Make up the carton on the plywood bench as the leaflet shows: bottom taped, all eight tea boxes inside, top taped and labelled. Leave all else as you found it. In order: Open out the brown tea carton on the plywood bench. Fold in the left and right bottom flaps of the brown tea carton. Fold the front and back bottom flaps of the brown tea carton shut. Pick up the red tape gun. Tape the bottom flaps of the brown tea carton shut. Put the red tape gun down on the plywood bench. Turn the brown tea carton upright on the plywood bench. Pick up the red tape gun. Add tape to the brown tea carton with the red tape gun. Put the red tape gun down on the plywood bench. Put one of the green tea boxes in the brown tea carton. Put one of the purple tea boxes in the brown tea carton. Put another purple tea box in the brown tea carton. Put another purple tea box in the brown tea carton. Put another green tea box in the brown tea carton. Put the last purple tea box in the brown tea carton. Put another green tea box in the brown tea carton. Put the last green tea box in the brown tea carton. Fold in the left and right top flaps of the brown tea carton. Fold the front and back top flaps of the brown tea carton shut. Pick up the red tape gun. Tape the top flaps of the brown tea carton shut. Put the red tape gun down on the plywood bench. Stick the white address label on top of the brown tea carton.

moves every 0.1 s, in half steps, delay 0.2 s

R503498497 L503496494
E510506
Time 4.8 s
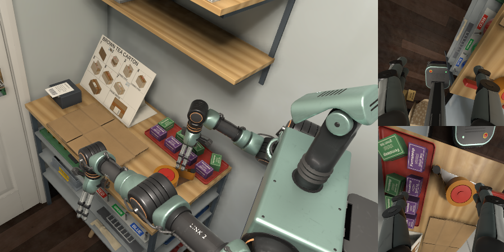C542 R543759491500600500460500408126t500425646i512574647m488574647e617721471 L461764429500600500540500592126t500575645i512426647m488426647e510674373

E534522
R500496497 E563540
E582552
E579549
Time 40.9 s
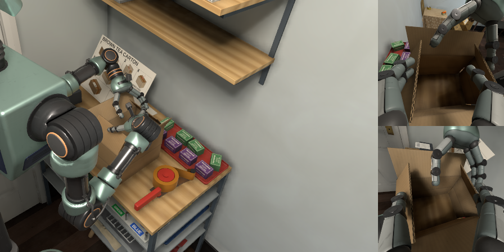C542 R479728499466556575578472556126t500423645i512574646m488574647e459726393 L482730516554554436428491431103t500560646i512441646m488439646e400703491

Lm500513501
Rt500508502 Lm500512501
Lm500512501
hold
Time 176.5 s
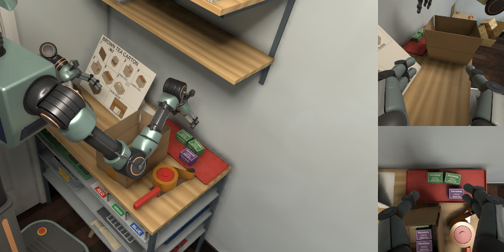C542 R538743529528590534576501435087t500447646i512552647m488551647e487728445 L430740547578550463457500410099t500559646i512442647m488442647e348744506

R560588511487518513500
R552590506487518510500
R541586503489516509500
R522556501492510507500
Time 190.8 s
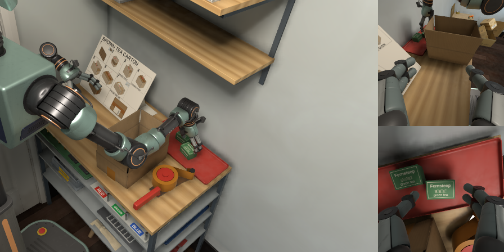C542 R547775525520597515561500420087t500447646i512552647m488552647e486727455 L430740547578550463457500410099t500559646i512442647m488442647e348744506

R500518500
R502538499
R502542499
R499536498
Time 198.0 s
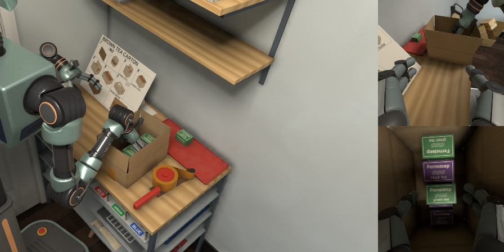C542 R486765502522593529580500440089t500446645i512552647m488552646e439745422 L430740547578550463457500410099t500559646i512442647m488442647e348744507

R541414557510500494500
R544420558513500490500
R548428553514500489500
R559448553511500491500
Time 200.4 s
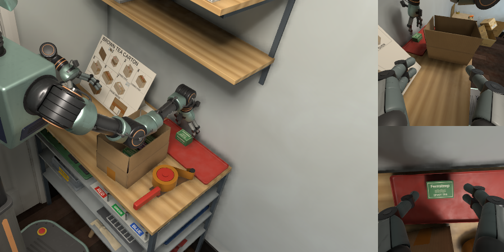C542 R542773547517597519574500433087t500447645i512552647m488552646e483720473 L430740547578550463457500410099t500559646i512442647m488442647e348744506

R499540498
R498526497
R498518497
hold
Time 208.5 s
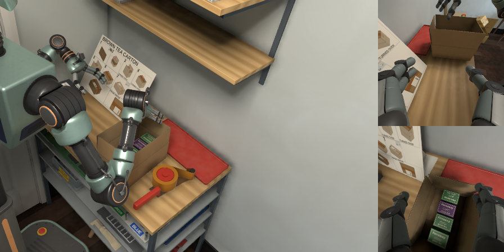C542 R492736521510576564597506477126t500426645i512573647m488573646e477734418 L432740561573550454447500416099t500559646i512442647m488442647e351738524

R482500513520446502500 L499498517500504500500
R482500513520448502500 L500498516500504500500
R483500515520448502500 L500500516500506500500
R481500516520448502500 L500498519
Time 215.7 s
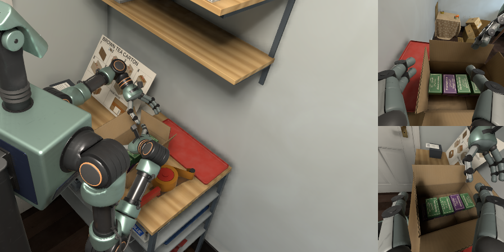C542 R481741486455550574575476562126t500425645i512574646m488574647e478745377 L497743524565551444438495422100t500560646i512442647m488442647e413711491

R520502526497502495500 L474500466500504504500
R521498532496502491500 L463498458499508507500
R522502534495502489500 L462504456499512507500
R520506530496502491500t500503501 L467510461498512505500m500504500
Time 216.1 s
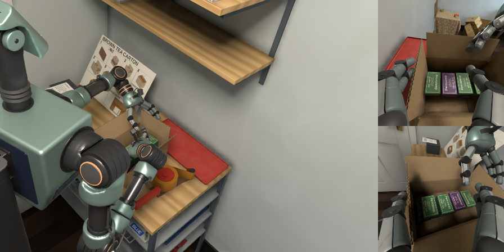C542 R483747490458551575576474560126t500424645i512574646m488574647e475745379 L496749521564552444437494423101t500560646i512442647m488441647e412715488

R513504521499502494500t500505502 L478510475497508504500m500507501
R504500507500502496500t500507503 L490504489m500510501
Rt500509504 Lm500512502
Rt500510504 Lm500513502
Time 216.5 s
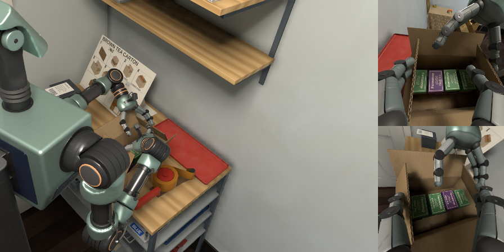C542 R487749496461556573575472561126t500419643i512574646m488574647e476745387 L490750513558554439432491427104t500560646i512442647m488435645e410720483

Rt500511504 Lt500499500m500514502
Rt500511504 Lm500514502
Rt500511504 Lm500515502
Rt500510504 Lm500515502
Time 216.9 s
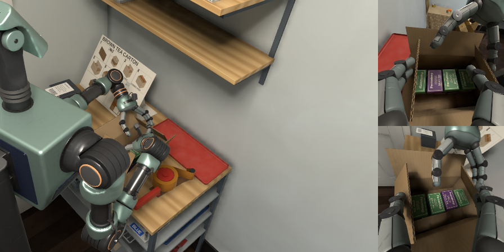C542 R487749496462556573574472561126t500422644i512574646m488574647e475745388 L489751513558554439432491427104t500560645i512442647m488436645e410720483

Lm500515502
Lm500514502
Rt500508503 Lm500514502
Rt500507503
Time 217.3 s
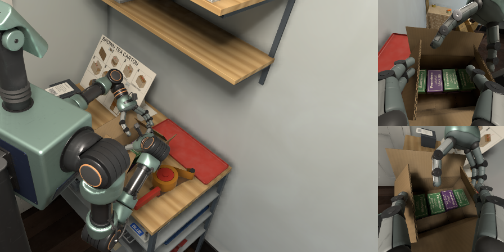C542 R487749496462556573574472560126t500425645i512574646m488574647e475745388 L489751513558554439432491427101t500559645i512442647m488440646e410720483

Lm500512501
hold
R500498500
R503502505500502500500t500506502 L495504494499502503500m500510501
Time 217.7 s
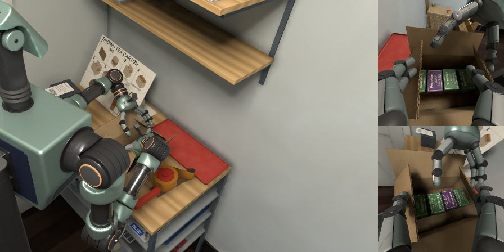C542 R487749496462556573574472561126t500426646i512574646m488574647e475745388 L489751513558554439432491427099t500559646i512442647m488444647e410720483

R508510512496502500500 L490514489499504503500m500509501
R510516515490502503500t500505502 L489516487497504504500
R513520516487504506500 L489516487497504504500m500508501
R514526515484502513500 L489512487500504504500m500506500
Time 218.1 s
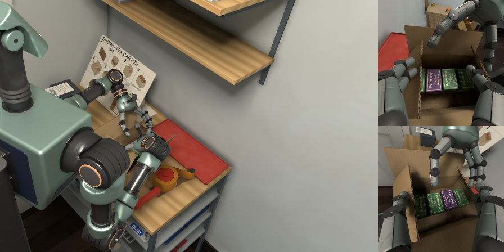C542 R487750497462557572575473561126t500426646i512574646m488574647e476745389 L489752513557555438431490428099t500559646i512442647m488445647e410720483

R515530513479502520500t500505502 L487506484
R512526510481502516500 L472480498498500501500m500505500
R506516504487502506500 L450450521497496499500
R500514500489502496500m500499500 L429438538499488494500m500502500
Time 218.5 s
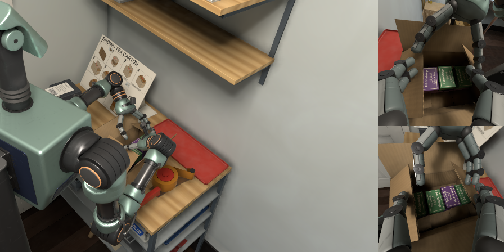C542 R490755500456562565577489562126t500425646i512574646m488574647e482745395 L487754510554556437430489430099t500559646i512442647m488444647e410722481

R497518499486502494500m500498500 L415450545502480490500m500495500
R497522499486502494500t500504501m500497500 L410470547501478488500m500493500
R499524498487500493500m500497501 L405484552500478487500
R499524498488500495500t500501500m500497501 L409506555498484487500
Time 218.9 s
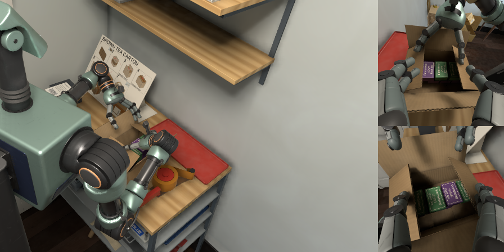C542 R491758501457567560578494562126t500427647i512574646m488576646e482744399 L473744517561554442436492424097t500559646i512442647m488448647e400727482

R498522496489500496500t500499499 L416524556497490490500
R500518496492500497500t500498499 L444522539
R500512496t500497499m500497502 L477510516498498496500
Rt500496499 L498500501
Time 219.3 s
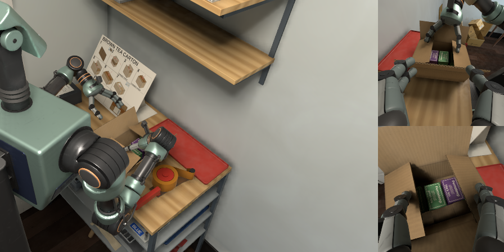C542 R491761501460573555578496563126t500430647i512574646m488575646e480744402 L454744529572548450445497417099t500559646i512442647m488443647e380730486

hold
Rt500497499
Rt500498499
L508510494499500498500
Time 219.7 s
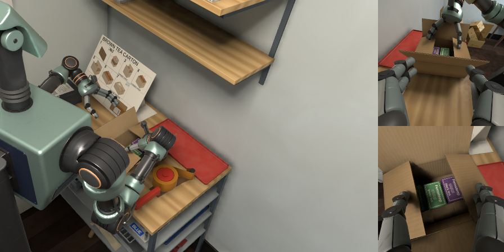C542 R491762501460574554578496563126t500427646i512574646m488574647e479744403 L451746531574546451446497416099t500559646i512442647m488443647e377730487

L528540479496500493500
R500508496 L542558468493500490500
R501510497498500501500m500499500 L538534470496500493500
R503512496497500499500 L529500479
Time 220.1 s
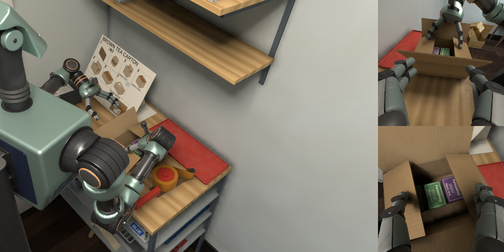C542 R491762501461574554578496563126t500424645i512574646m488574647e479744403 L453749530575544450446497416099t500559646i512442647m488443647e379731486

R501518497494500496500 L521488483502500499500
R500522496493500495500 L516488487501502497500
R498526496493500495500 L514490488t500501500
R500526496493500495500t500501501m500501500 L518490487502502499500
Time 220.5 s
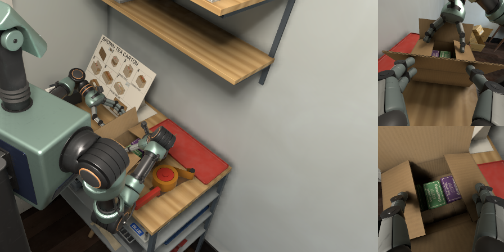C542 R491763502461576553578496562126t500424645i512574646m488572647e479744403 L460753525576541449445498416099t500559646i512442647m488443647e383733482

R500520496 L526492480504504498500
Rm500502499 L532492475504504498500
L538498470502506499500
Rm500502499 L537502470500506500500
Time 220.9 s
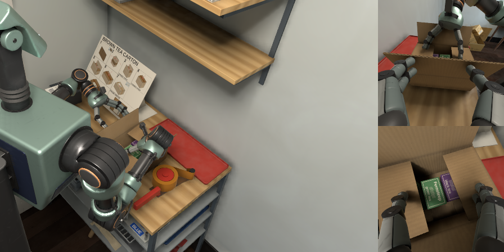C542 R491766502464579550578496562126t500424645i512574646m488572647e477744405 L464751522575540448443500418100t500559645i512442647m488443647e386733480

Rm500502499 L524502481
Rt500501500
Rm500502499
Li500501500
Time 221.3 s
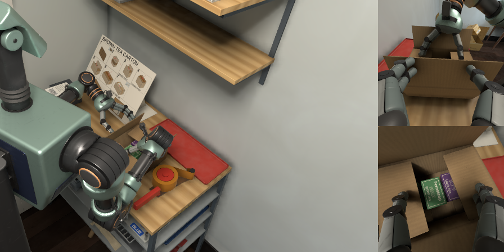C542 R491767502464579550578496562126t500424646i512574646m488573647e476744405 L470751517574540446441500420101t500560645i512441647m488443647e391733478

Rm500502500 L509500491
L533508472504498498500t500499500
L550520457506496495500
L546540459508498494500
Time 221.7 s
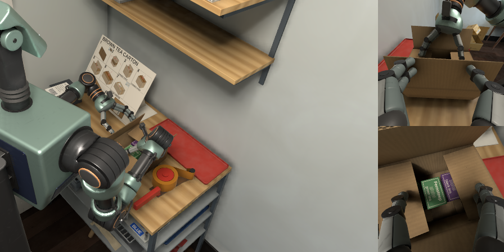C542 R491767502464579550578496562126t500425645i512574646m488575646e477744405 L471752516574540446440501420100t500560645i512442647m488443647e392733478

R507494492 L533550472508500494500
R521458483m500499500 L517538485
R537428470499498503500 L506518495
R545414464504494507500 L504512496
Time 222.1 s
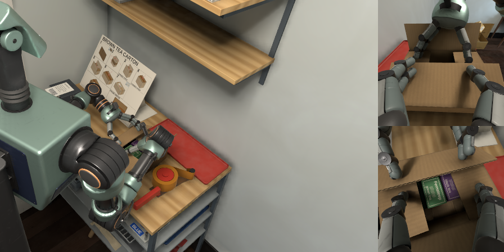C542 R492765501464579550578496562126t500425645i512574646m488576646e477743405 L479759510576540448441507420101t500560645i512442646m488442647e396735471

R549420460508490512500 L504518494504500500500
R553432458512486519500 L504532494504502498500t500497501m500499499
R559440453514482524500 L504538494504504498500
R561460452514482524500t500499500 L501524497
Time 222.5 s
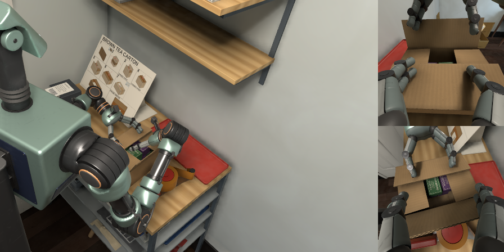C542 R501748493457575551575498566126t500425646i512574646m488574646e496742400 L480762509575540448440508420101t500560645i512442646m488443647e397735470

R564480450516484523500 L499510498
R567512446518490522500
R560528454516496519500
R536522473508500512500 Lt500497500
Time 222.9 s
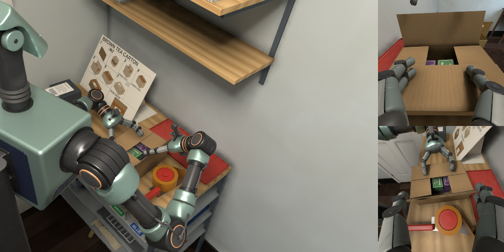C542 R514741483439560552566502575126t500424645i512574646m488574646e523731383 L481765509574540446439508421101t500560646i512442646m488442646e397734472

hold
Lm500501501
Lt500497501
hold
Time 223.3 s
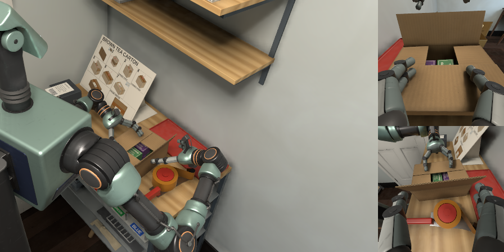C542 R521744478435553554566503575126t500424645i512574646m488574646e529724374 L481765509574540446439508421101t500559645i512442646m488442646e397734472

hold
R483526511
R461560529
R454552534
R462512528501498497500
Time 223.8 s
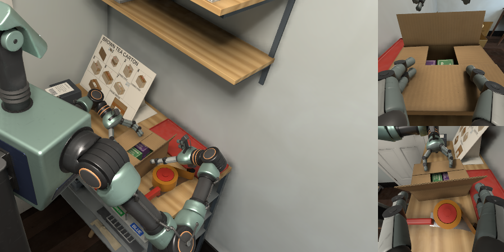C542 R520747479435553554566503575126t500424645i512574646m488574646e527726375 L481765509574540447439508421101t500559646i512442646m488442647e397734472

R459486530503498496500
R447480538504496496500
R438492547504494498500t500501500
R433506549502492499500
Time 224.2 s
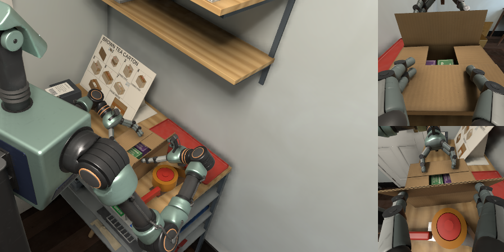C542 R512753485435553554565502576126t500424645i512574646m488574646e517734383 L481765509575540446439508421101t500560646i512442646m488442647e397734472

R441520552502496499500
R452528556503502496500 Lm500501500
R468538547504504496500 Lt500496500
R488548533506500495500t500504501
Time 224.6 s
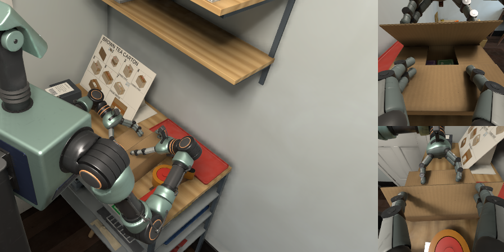C542 R498753496433553552561499579126t500423645i512574646m488574646e504740396 L481765509574540446439508421101t500560646i512442646m488442647e397734472

R501552520t500505502m500499501
R510548511504498498500
R511534504t500506503m500499501 Lt500497501
R506518499501500497500
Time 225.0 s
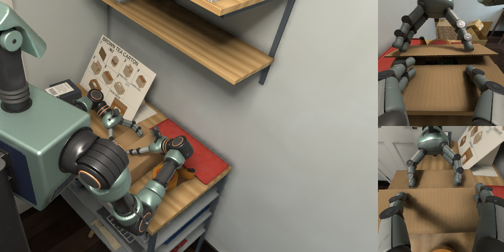C542 R494762503434553554561495579126t500422644i512574646m488575646e497741402 L481765508575540446439508421100t500559645i512442646m488442647e397734472

hold
Rt500505502m500500499
Rm500500499
Rm500501499 L494506483501494497500
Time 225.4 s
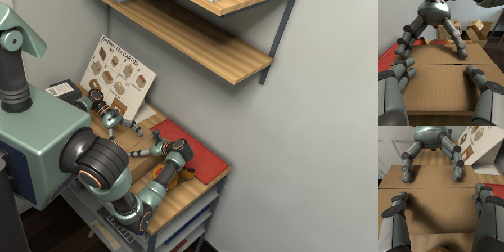C542 R495765504434553554560494580126t500425645i512574646m488573647e497741403 L481765508575540446439508421100t500559645i512442646m488442647e397734472

L485502461496488497500
L481502445491480491500t500499500
L482502442490474485500t500502500m500503500
L487510460495482485500t500503499m500504500
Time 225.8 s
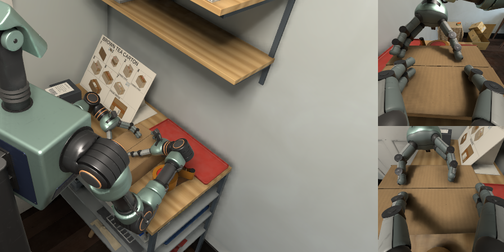C542 R495765504434553553560494580126t500424645i512574646m488573647e497741403 L479765504578537450444507418098t500556646i512442646m488440646e395737466

R504506498t500506501i500498500m500499499 L493516481500494491500
R518492487504498494500t500511500i500489500m500490500 L496516497m500505500
R540472469506492490500t500512500i500488500m500487500 L497516499501500502500t500503500m500504501
R547468456508484485500t500510499i500488500m500487500 Lt500503500
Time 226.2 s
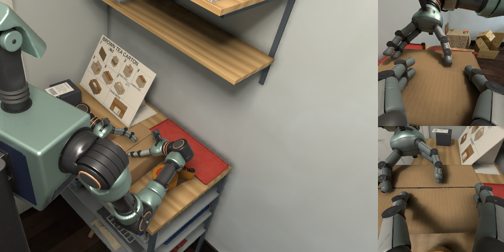C542 R495765504434553553560494580126t500426646i512573646m488574646e497741403 L477766497586528458454510412098t500557646i512442647m488441646e389742453

R546482453511476477500t500507499i500489500m500488500
R541496453514468470500t500506500i500488500m500488500 Lt500503500
R538504454513466469500t500505500i500488500m500488500
R538506454515464468500t500506500i500488500m500488500
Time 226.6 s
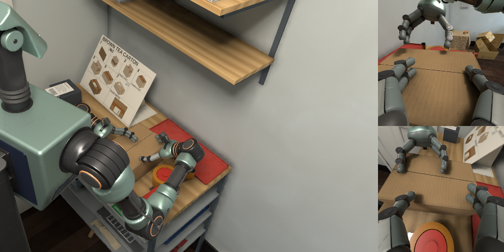C542 R505761495435559548546480586099t500440645i512557647m488557646e506739397 L478766498586528458454509412099t500558645i512442647m488442646e389742453

R538508454514464466500t500507500i500488500m500488500 Lt500504500
R529506454512464467500t500508500i500495500m500495500
R521506453514464466500t500509500i500495500m500495500 Lm500502501
R512502456515464468500t500509500i500497500
